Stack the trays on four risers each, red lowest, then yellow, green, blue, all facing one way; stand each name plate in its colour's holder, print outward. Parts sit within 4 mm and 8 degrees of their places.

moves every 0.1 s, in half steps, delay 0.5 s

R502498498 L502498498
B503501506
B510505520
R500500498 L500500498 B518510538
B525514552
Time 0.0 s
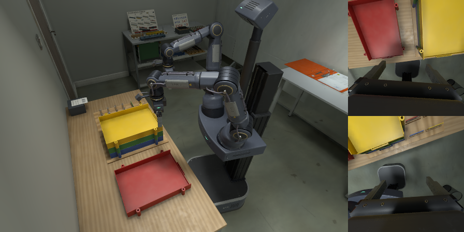C541 R492676538500600500478500598110e563597565 L480673448500600500478500598110e553601422

B529517560
B527516556
B522513546
B514507530
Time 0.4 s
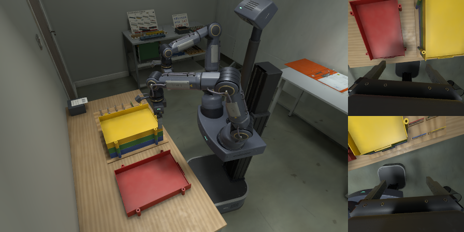C541 R486676530500600500473500596110e555597561 L480673439500600500473500596110e554601417

hold
hold
hold
hold
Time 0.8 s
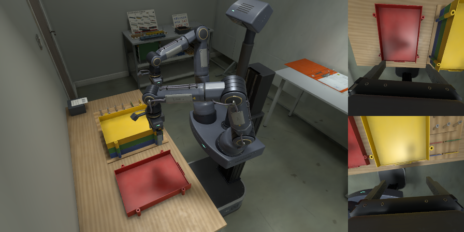C541 R472676503500600500458500591110e535597545 L479673412500600500458500591110e557601403

hold
hold
hold
R484492506499502502460 L518484489499500502460
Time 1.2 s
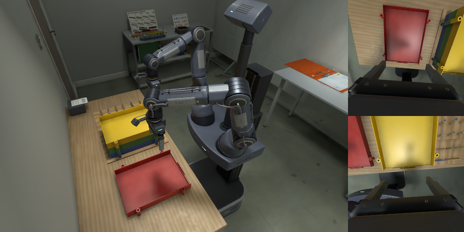C541 R471676501500600500456500590110e533597543 L481672410500600500456500590110e557601402

R460488515498502505460 L538470475499500502460
R435496523498504510460 L561470458498500504460
R413512531496504514500 L580476444498500504500
R403522535496506514460 L590486438498500504460
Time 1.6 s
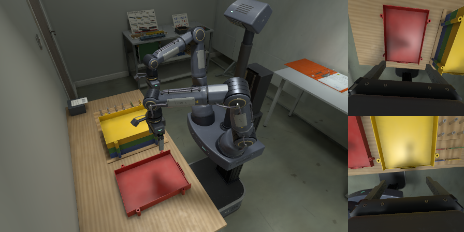C541 R470676500500600500456500590110e533597543 L480673410500600500456500590110e557601402

R403528535496506514460 L590492438498500504460
R401532534495506515467 L591498436498500504471
R400534536495506515500 L593500437498500504500
R403534535495506515500 L592502439498500504500
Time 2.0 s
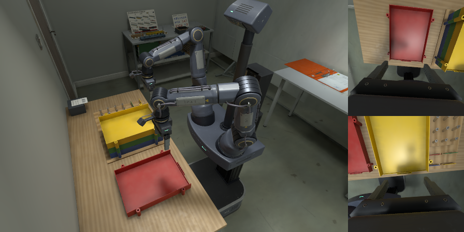C541 R457676505494600498458500591083e528597539 L492667401498600499456500590083e571598399

R403536535495506515500 L591504436497500503500
R405538534495504515500 L588506437497500503500
R405540534495504515500 L587510439498500504500
R404540533495506515500 L589512440498500505500
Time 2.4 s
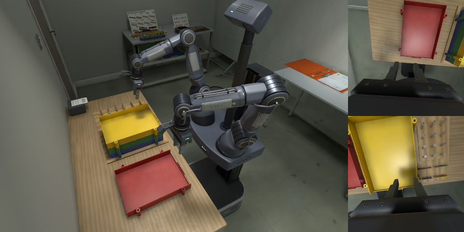C541 R436683512485599495462499593036e517598533 L510667388495600498456500590040e591596398

R406540532496506514500 L589516440
R408542533496506514500 L587522439497500503500
R406546532495506515500 L584528442497500503500
R406546532495506515500 L566532456
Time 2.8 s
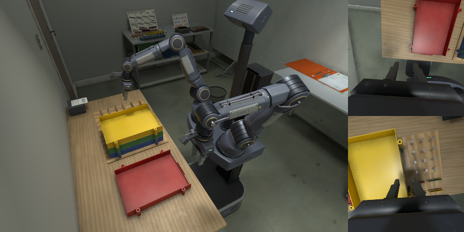C541 R416691519475597492466499594036e502604530 L529669375491600496456500590040e608598401

R408548533496506514500 L546534471499500502500
R409552531494504513500 L522522486
R412554528494504513500 L506506496
R414558529496506514500
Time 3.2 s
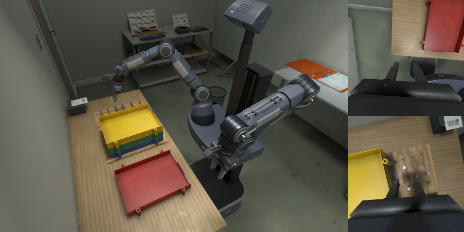C541 R396700526466594491470499595036e488615529 L547673362488599495457500590040e619600407

R422560526496506514500
R445556519
R468548512498502505500
R485528504
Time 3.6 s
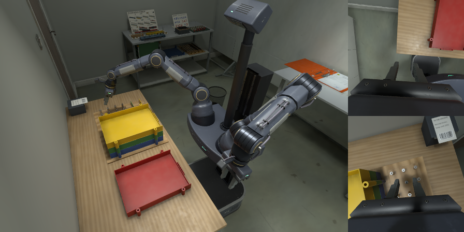C541 R376711532458590489473500596036e474631532 L553678358487599494457500590040e621600408

hold
hold
hold
hold
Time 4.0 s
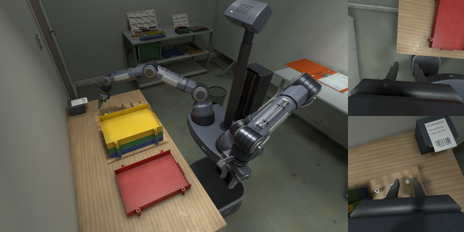C541 R364724537453587488476500597036e466649533 L553678358488599494457500590040e621600408

hold
R503496499 L504500500
hold
R503496499
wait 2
R502520501
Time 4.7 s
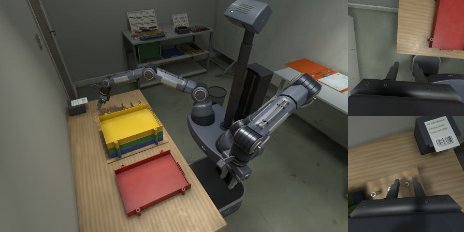C541 R363725537452587488476500597036e465650533 L553678358488599494457500590040e621600408

R499542502
R499554502
R502548501
R503528499
hold
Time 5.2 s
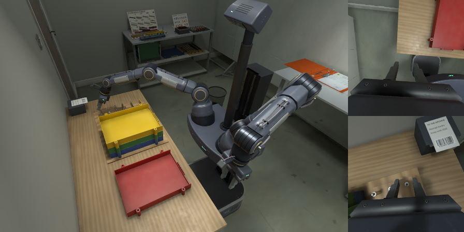C541 R363725537452587488476500597036e465651533 L553678358488599494457500590040e621600408

hold
hold
hold
R502498501499500502464
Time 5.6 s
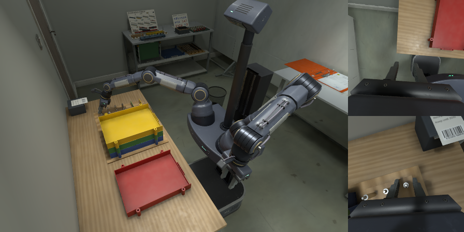C541 R363735537452587488476500597036e464657534 L553678358488599494457500590040e621600408

hold
hold
hold
hold
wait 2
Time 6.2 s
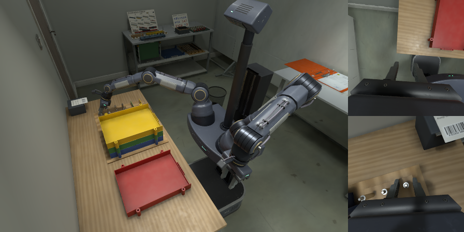C541 R363736537451586488476500597035e464656534 L553678358488599494457500590040e621600408

hold
R503492499
R503474499
R503448497
R508420486501498498500
R517400473501496498500
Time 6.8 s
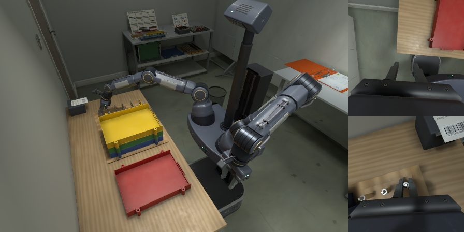C541 R363736537451586488476500597012e464656534 L553678358488599494457500590040e621600408

R526398453500496500500
R535408437500494500500
R542422422501492498500
R546436413502490496500
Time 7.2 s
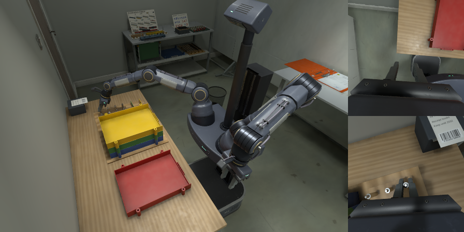C541 R363726536452587488476500597012e465650533 L553678358488599494457500590040e621600408

R549450408502490495500
R550458404501490494500
R553466403501490494500
R554472401502490495500
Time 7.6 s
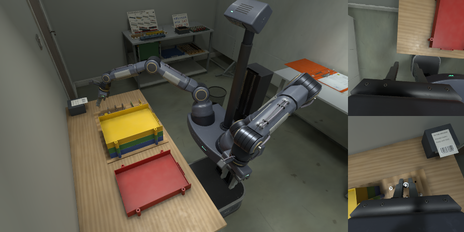C541 R370707523452587486472500596012e473632529 L553678358488599494457500590040e621600408

R555478398502490495500
R556482400503490493500
R555486400502490492500
R556488396501488494500 L502498501
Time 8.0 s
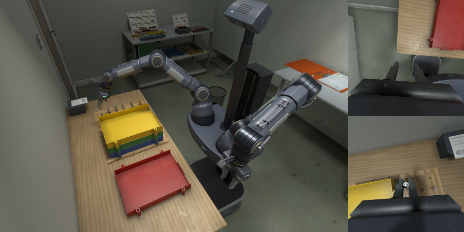C541 R380698504457589484465500594012e480621521 L553678358488599494457500590040e621600408

R556492396502488495500
R555496398502490495500
R555498400502490496500
R555502398501490498500
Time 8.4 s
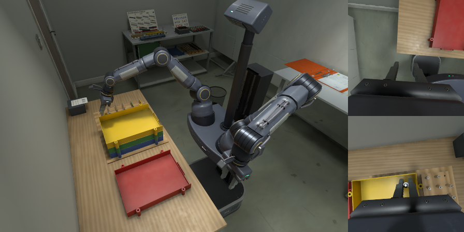C541 R392694482462591483458500591012e485615513 L553678358488599494457500590040e621600408

R555504400501490498500
R556506396500488500500
R553506399499488502500e518502447
R554508397497490501500
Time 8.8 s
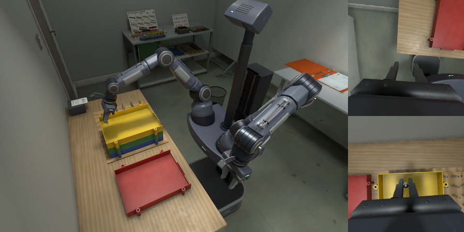C541 R403694460467592481451500587012e489613504 L553678358488599494457500590040e621600408

R554510397497490501500
R553512399497490503500
R552514401496490505500
R552514401495488506500
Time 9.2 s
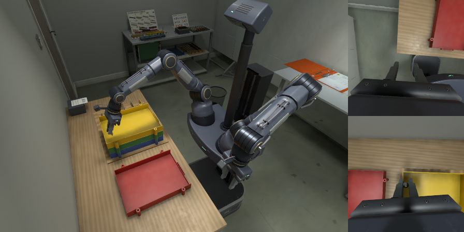C541 R415695438468593479444500583012e493612493 L553678358488599494457500590040e621600408

R553516399495488506500
R551520398496490505500
R551522398496490505500
R552524401493490506500
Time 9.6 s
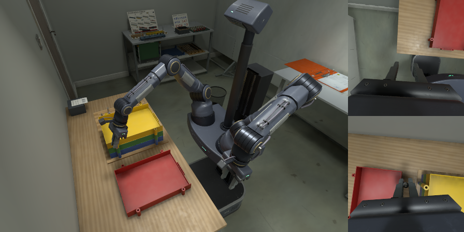C541 R426698416468592475438500579012e497615482 L553678358488599494457500590040e621600408

R550526404493490506500
R550530406496490505500
R551536402497490503500
R550540406497490503500
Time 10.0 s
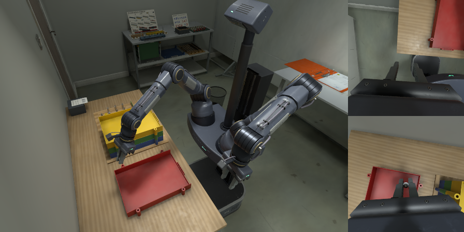C541 R437702394467590470432500574012e501620469 L553678358488599494457500590040e621600408

R547548412497490503500
R545554417497490501500
R532556440
R519550467497496501500
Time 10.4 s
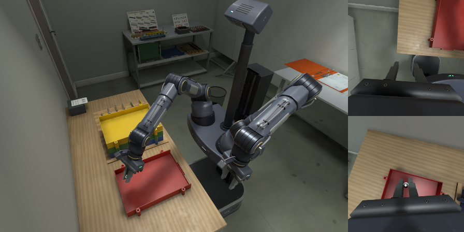C541 R448709373467588465427500568012e505629457 L553678358487599494457500590040e621600408

R511530485
R503508497
R499496502500500500500
hold
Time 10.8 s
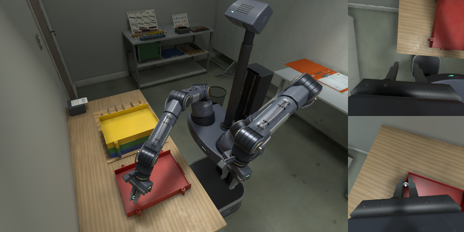C541 R456721356468587462423500564012e508645445 L553678358487599494457500590040e621600408

R501500503
hold
hold
R502498505
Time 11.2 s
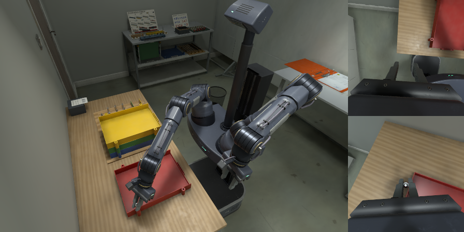C541 R458725354468586461422500563012e508648444 L553678358487599494457500590040e621600408

R501498507
hold
hold
hold
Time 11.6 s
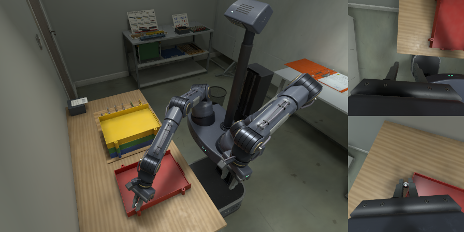C541 R458725354468587461422500563012e508649444 L553678358487599494457500590040e621600408

hold
R500502500
R500508500
R501510503
R501510503
R501510503
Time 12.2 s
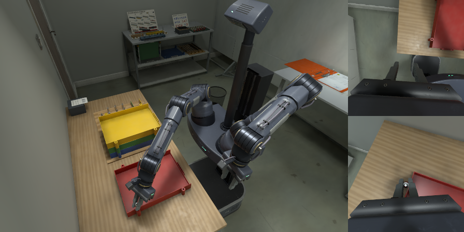C541 R458725354468587461422500563012e508648444 L553678358487599494457500590040e621600408

R501510503
R501508503
R501506503
hold
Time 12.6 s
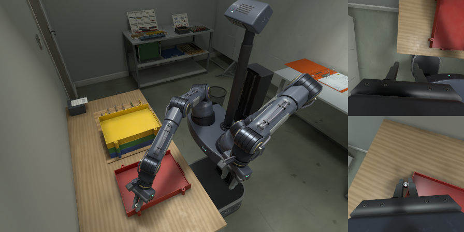C541 R458727354468587461422500563012e508649444 L553678358487599494457500590040e621600408

R501500503
hold
hold
R501500503500500500523
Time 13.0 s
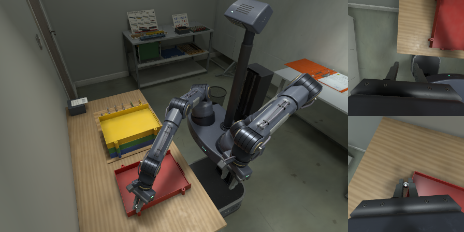C541 R458729354468587461422500563012e508651443 L553678358487599494457500590040e621600408

hold
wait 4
R501482503
R501454503
R498430510
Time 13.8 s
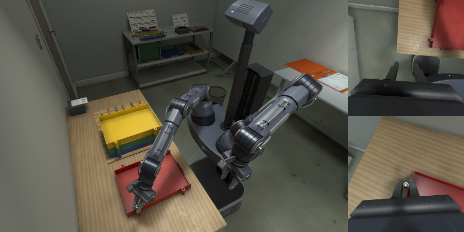C541 R458730354468587461422500563031e508651443 L553678358488599494457500590040e621600408

R492416523500502500500
R482416544501504498500
R472428571502506496500
R462444593502510496500
